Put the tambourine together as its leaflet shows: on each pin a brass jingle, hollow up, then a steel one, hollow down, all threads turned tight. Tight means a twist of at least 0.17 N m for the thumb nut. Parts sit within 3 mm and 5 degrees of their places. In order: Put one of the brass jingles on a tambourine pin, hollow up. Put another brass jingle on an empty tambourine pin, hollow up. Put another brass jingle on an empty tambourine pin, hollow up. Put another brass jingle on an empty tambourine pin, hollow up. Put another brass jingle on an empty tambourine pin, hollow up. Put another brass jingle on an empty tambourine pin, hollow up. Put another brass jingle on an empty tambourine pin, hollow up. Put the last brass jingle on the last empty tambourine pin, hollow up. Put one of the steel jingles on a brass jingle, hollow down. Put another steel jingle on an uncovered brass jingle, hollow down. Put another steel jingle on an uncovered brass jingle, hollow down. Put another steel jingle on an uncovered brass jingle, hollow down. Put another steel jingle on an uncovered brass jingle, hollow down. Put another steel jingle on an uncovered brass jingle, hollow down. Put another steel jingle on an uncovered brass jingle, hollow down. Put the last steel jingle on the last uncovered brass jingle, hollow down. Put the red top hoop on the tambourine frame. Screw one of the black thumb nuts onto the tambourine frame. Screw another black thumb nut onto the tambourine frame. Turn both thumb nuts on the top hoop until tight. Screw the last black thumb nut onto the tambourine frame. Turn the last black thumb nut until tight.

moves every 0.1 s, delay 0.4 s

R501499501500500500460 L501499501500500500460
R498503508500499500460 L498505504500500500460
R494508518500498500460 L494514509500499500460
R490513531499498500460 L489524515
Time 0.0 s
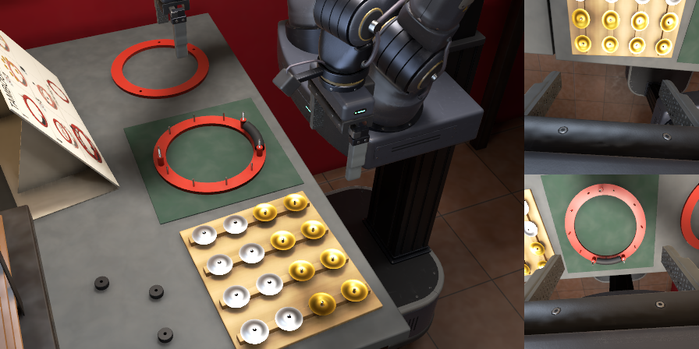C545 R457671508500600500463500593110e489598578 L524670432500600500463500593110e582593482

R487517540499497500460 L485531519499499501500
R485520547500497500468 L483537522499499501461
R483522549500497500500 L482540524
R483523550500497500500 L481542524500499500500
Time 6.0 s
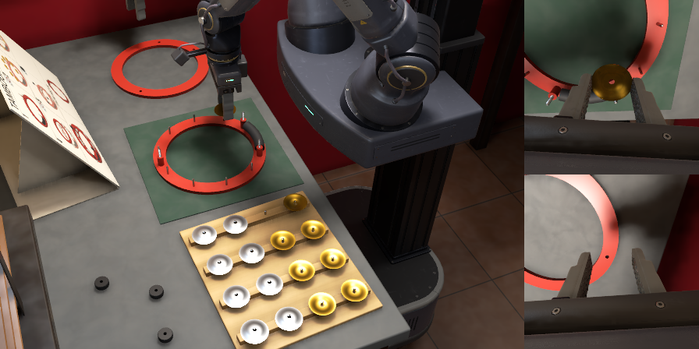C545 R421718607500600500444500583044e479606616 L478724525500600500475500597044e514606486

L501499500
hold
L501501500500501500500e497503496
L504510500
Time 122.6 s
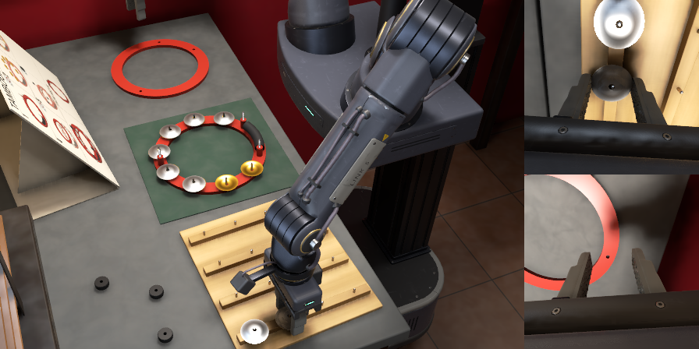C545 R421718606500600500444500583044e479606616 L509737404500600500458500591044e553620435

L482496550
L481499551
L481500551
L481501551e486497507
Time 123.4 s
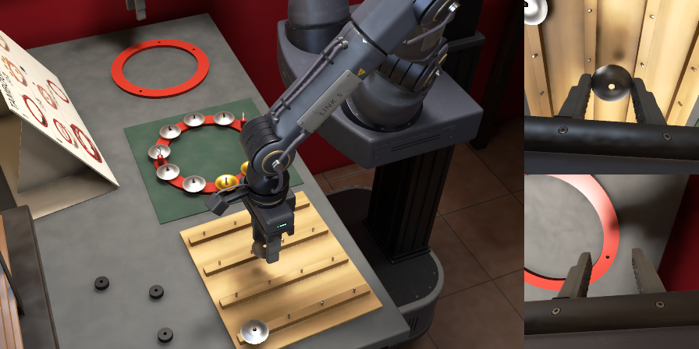C545 R421718607500600500444500583044e479606616 L498723431500600499458501591044e550608448

L481500550
L482500548
L484500543
L486500539
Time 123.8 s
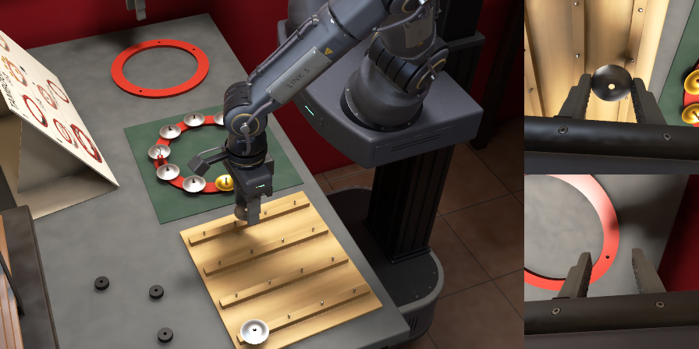C545 R421718607500600500444500583044e479606616 L491724450500600499458501591044e543607452

L490500530
L492500523e488504505
L496500513
hold
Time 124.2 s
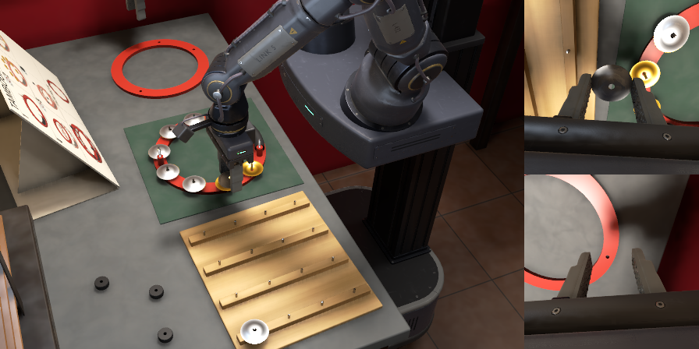C545 R421718607500600500444500583044e479606616 L482724473500600499458501591044e532607458

L501499500
hold
hold
hold
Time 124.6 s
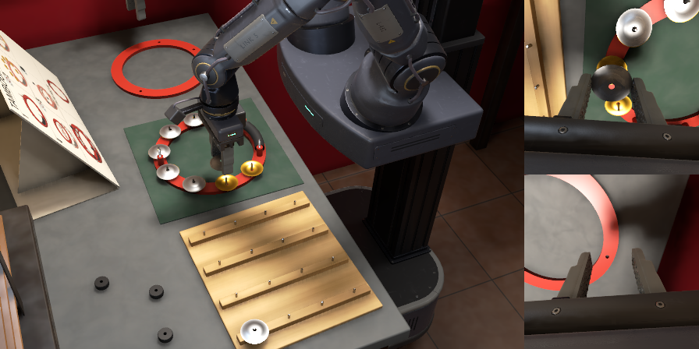C545 R421718607500600500444500583044e479606616 L478724482500600499458501591044e527608461

hold
L501500499
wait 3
R501511500 L504509501
R501523500 L507519503
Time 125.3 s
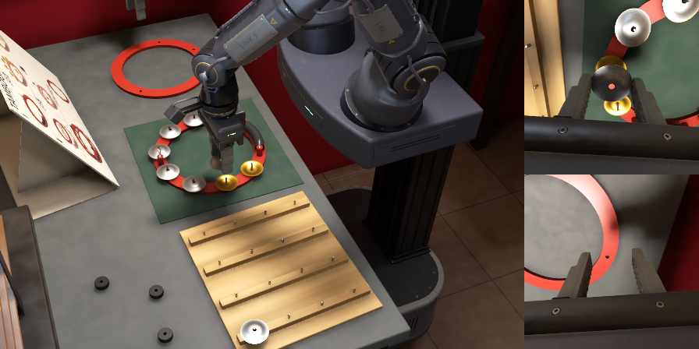C545 R421718607500600500444500583044e479606616 L478724482500600500458500591044e527608461

R501533500 L507525503
R501535500 L504524501
R502532500 L502521500
R501524500 L501516500500500500512
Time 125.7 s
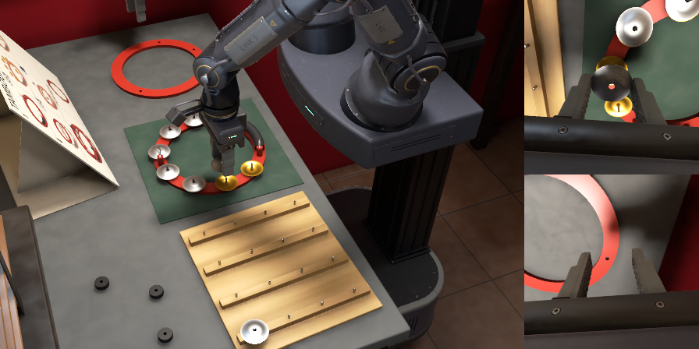C545 R421721607500600500444500583044e478607616 L479727483500600500458500591044e526608461

R501513500 L501508500
L501502500
hold
hold
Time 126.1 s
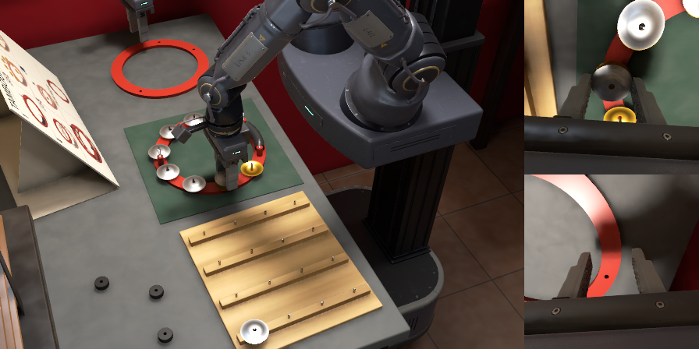C545 R421735607500600500444500583044e470613616 L480737483500600500458500591044e519613461

hold
L501498500
L501488500
L502476498
L503468488
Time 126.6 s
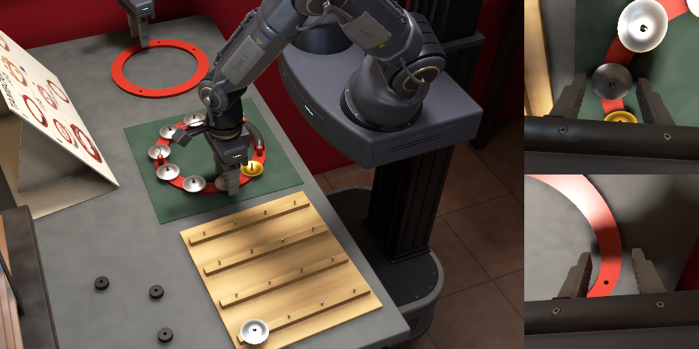C545 R421737607500600500444500583044e468615615 L480738483500600500458500591056e517614462

L505468475
R501499499 L507478460
L510491450
L511498444
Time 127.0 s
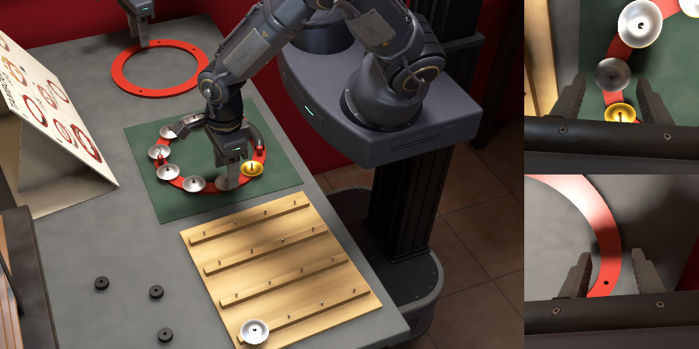C545 R421737607500600500444500583044e468615615 L480732483500600500458500591056e521611461

L510500445
L510500445e517507481
L510500444
L511500444
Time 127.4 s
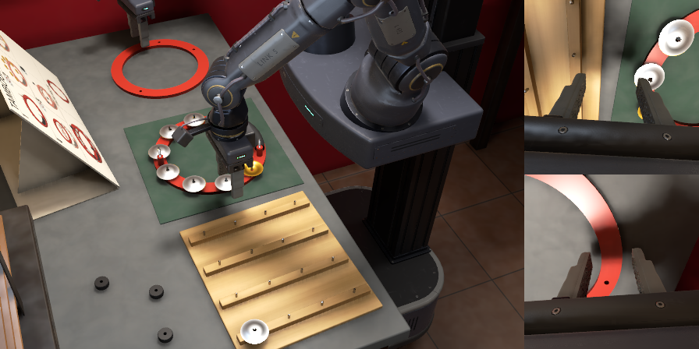C545 R421737607500600500444500583044e468615615 L483724465500600500458500591056e534607456

L510499445
L510499446
L510499445
L510500446
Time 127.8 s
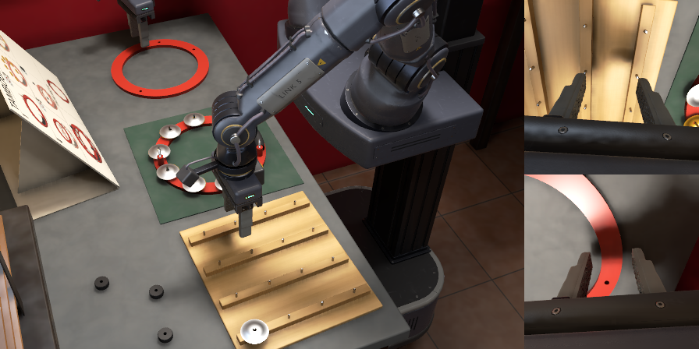C545 R421737606500600500444500583044e467615615 L487724442500600500458500591056e542610449

L510501447
L509504453
L508507460
L505512472
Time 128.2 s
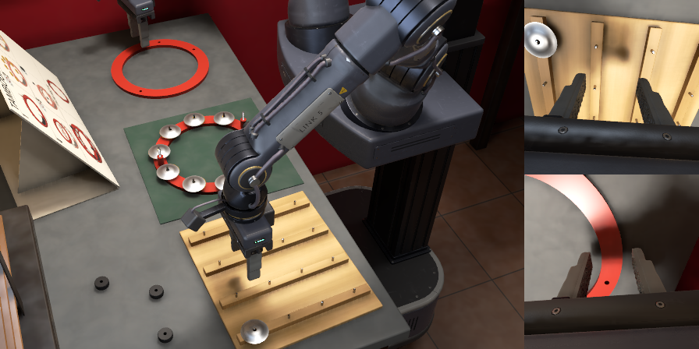C545 R421737606500600500444500583044e467615615 L491724422500600500458500591056e546614443

L503514482
L502509492
hold
hold
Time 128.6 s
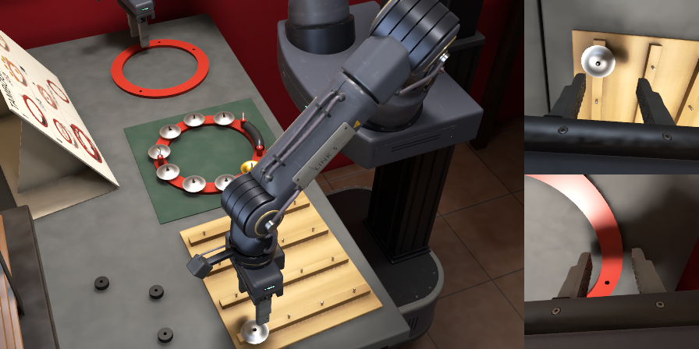C545 R421737606500600500444500583044e467615615 L495727400500600500458500591056e547620437

hold
L500500501
hold
R500500501
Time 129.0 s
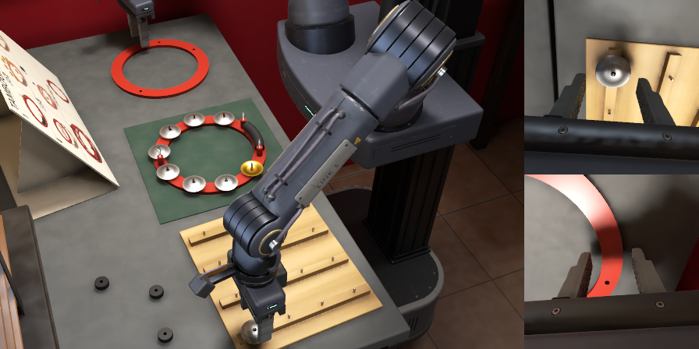C545 R421737606500600500444500583044e467615615 L495730397500600500458500591056e546624434

hold
hold
hold
R501506501499500500500 L501508501e500507495
R500512501 L500517501
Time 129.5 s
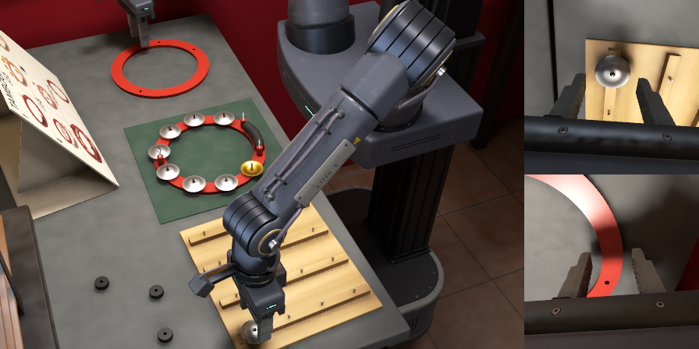C545 R421737606500600500444500583044e467615615 L495730397500600500458500591056e546624434

R500513500 L500520501
R500510500500499500500 L500515500
R501505501 L500508500
hold
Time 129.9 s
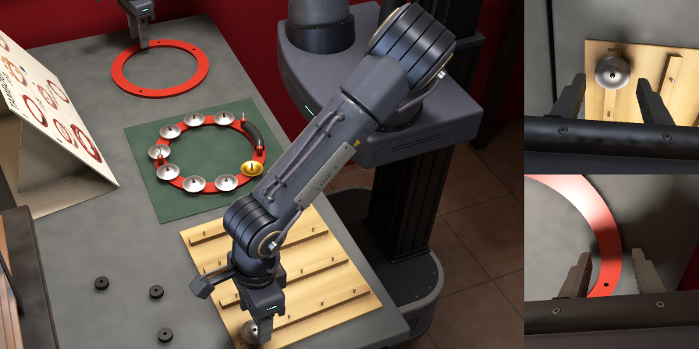C545 R421738607500600500444500583044e467616616 L495731397500600500458500591056e546625433

hold
R501499500500500500460 L501499501500500500483
R501500500500500500460
R501500500500500500460
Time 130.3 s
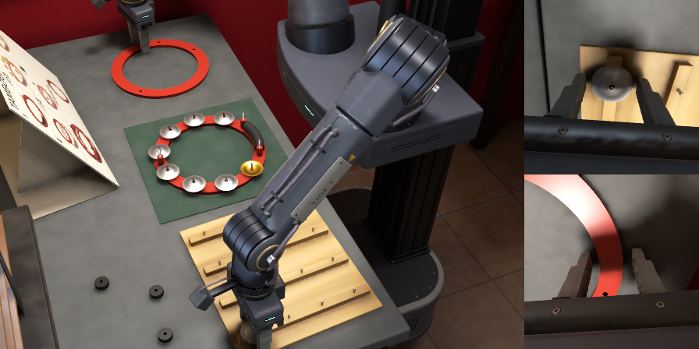C545 R421742607500600499443500582044e464618616 L495738397500600500458500591056e545629431

R501500501500500500462
hold
hold
R500498500 L501497500
R500492500 L501488500
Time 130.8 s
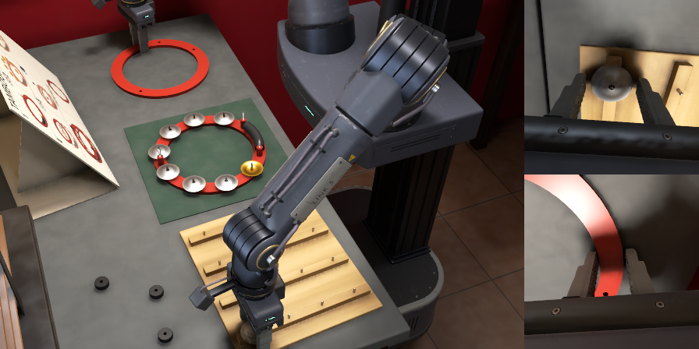C545 R421742606500600499443500582025e464619615 L495738397500600500458500591056e545629431

R501484500 L500477502
R501475501 L500467510500499501500
R501470501 L500465521500498500500
R501471500 L500474535
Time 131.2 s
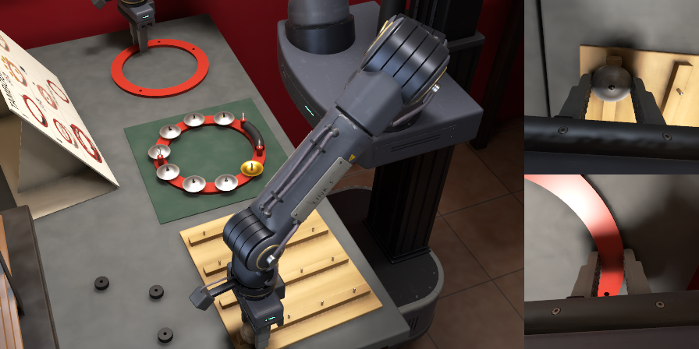C545 R421742607500600500443500582025e464618615 L495738397500600500458500591043e545629431

R501477500 L499487547501499500500
R500486500 L498496553501498500500
L499499553
L499500554500498500500
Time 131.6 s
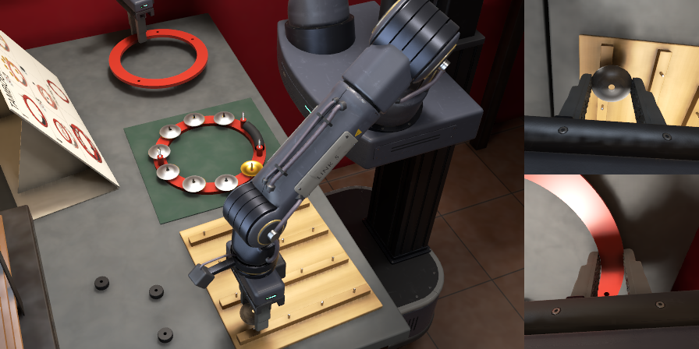C545 R421733607500600500443500582025e469613616 L495726401500600499457500590043e547621436

L499500554e498489514
L499500554500498500500
L499500554
L498500555501498500500
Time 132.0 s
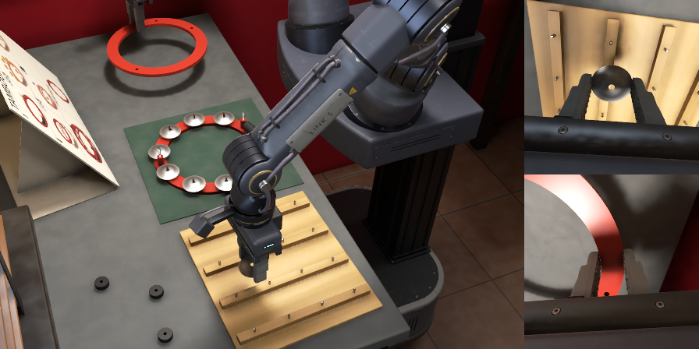C545 R421727607500600500443500582025e473610616 L494723422500600500455500589043e548612444

L499500554
L499500554501498500500
L499500553
L499501553500498500500
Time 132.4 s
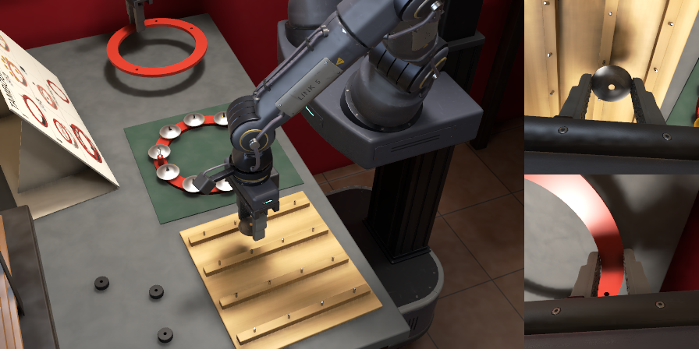C545 R421727607500600500443500582025e473610616 L493724444500600499453501588043e546607450

L499501551
L499500547500498500500
L500500539501498500500e484500511
L500500532501498501500e486501508
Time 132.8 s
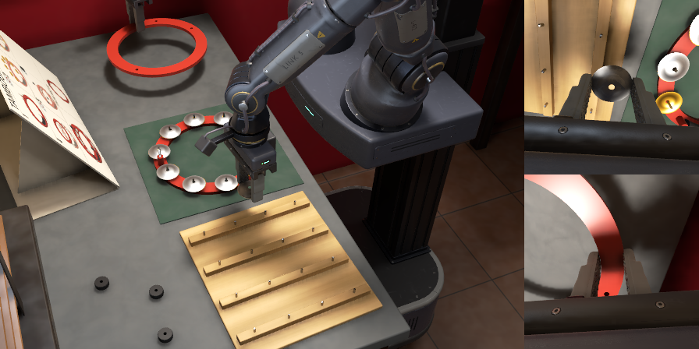C545 R421727607500600500443500582025e473610616 L492724466500600500451500587043e541604457

L500500525e489501508
L500500514500499500500
hold
L501499500
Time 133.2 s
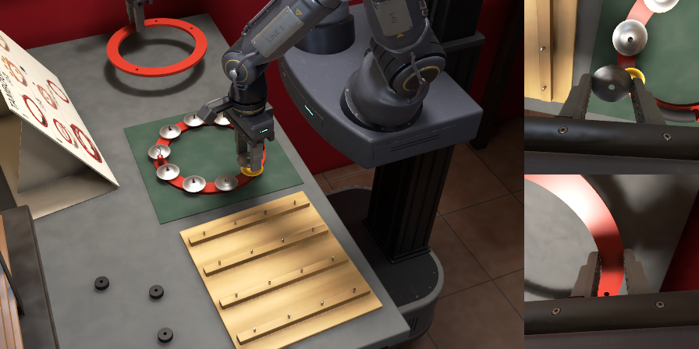C545 R421727607500600500443500582025e473610616 L491724486500600499448501586043e533603463

hold
hold
hold
R502499499
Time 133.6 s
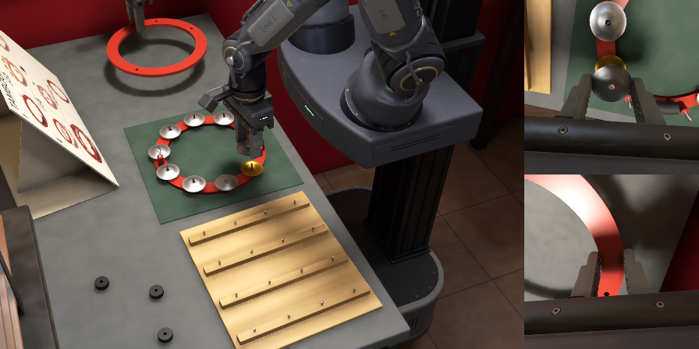C545 R421727607500600500443500582025e473610616 L491724493500600500447500585043e530603466

hold
hold
hold
L504509501
L506519503
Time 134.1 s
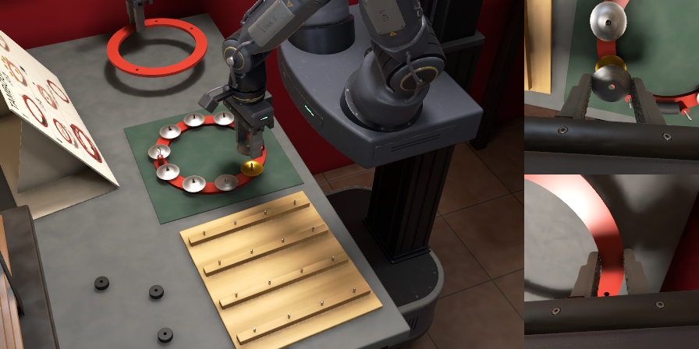C545 R421727607500600500443500582025e473610616 L491724493500600500447500585043e530603466

L506525503
L503525502
L502522500
L501517500500500501513
L501509500
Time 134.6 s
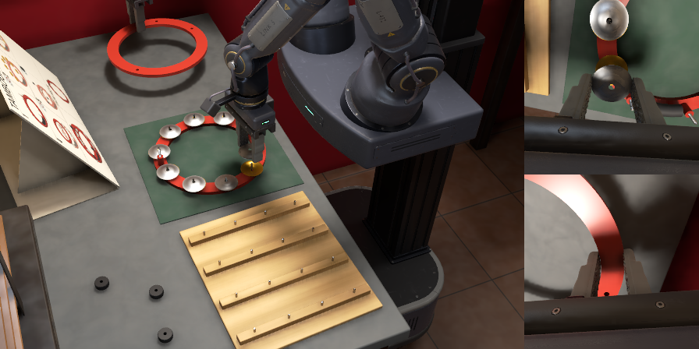C545 R421727607500600500443500582025e473610616 L492728493500600500447500585043e527605466

hold
hold
R501498499
hold
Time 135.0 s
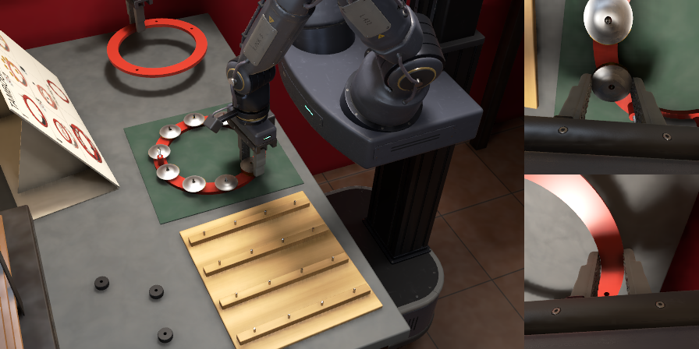C545 R421727607500600500443500582025e473610616 L492737493500600500447500585043e518609469

R502498499499501500500 L501497499
R510496494499506500500 L501487499
R518493487500510500500 L500476498500500500484
R526489478500512500500 L495468488
R530489470500513499500 L488468476
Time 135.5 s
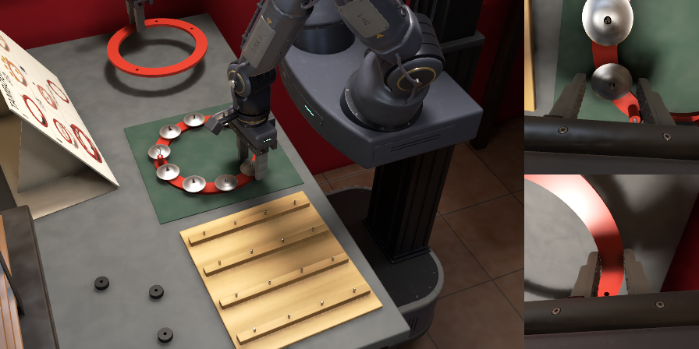C545 R421727606500600500443500582025e473610616 L492738494499600500447500585056e517609469

R534490464500513499500 L481479463
R536492459500513499500 L476492454500501500500
R537495457499513499500 L474499449
R536497457499513500500 L474500449e499515477
